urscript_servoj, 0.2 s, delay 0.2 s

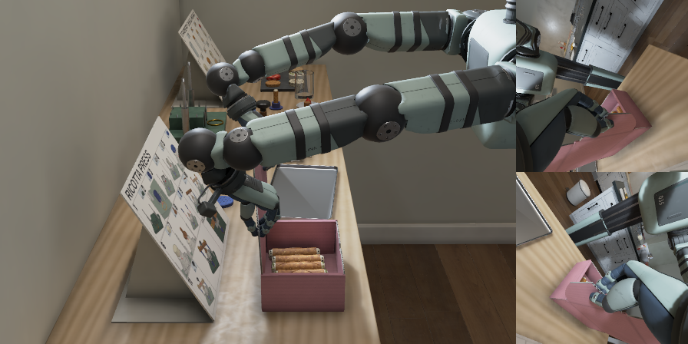R joints 98 -4 30 33 -12 -96 -147, 550 -23 1044, 6 29 -96, -99 17 -1, 0, tips 13 31 104, 17 42 104, 3 43 104, -11 43 103. L joints 94 19 22 22 -24 -113 -159, 556 276 1043, 5 -29 -96, 99 16 0, 0, tips 13 -34 104, 16 -44 105, 3 -46 105, -10 -47 102. Torso joints 841. Base. Camera 514 1436 1638, 3 -92 -39, -100 -3 -2
servoj([1.7143, -0.0686, 0.5279, 0.5718, -0.2167, -1.6745, -2.5712]) # right
rq_move(255) # right
set_thumb([0.013, 0.031, 0.104]) # right
set_index([0.017, 0.042, 0.104]) # right
set_middle([0.003, 0.043, 0.104]) # right
set_ring([-0.011, 0.043, 0.103]) # right
servoj([1.6356, 0.3234, 0.3832, 0.3848, -0.4268, -1.9688, -2.7796]) # left
rq_move(255) # left
set_thumb([0.013, -0.034, 0.104]) # left
set_index([0.016, -0.044, 0.105]) # left
set_middle([0.003, -0.046, 0.105]) # left
set_ring([-0.010, -0.047, 0.102]) # left
set_torso([0.841])
set_base([0.000, 0.000, 0.0000])

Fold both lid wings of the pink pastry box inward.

servoj([1.7263, -0.0602, 0.5253, 0.5987, -0.2224, -1.6610, -2.5663]) # right
set_thumb([0.015, 0.044, 0.099]) # right
set_index([0.017, 0.037, 0.101]) # right
set_middle([0.003, 0.040, 0.102]) # right
set_ring([-0.010, 0.038, 0.101]) # right
servoj([1.6376, 0.3243, 0.3835, 0.3877, -0.4282, -1.9676, -2.7768]) # left
set_thumb([0.015, -0.050, 0.097]) # left
set_index([0.016, -0.034, 0.101]) # left
set_middle([0.003, -0.041, 0.102]) # left
set_ring([-0.011, -0.045, 0.102]) # left
set_base([0.000, 0.000, 0.0002])
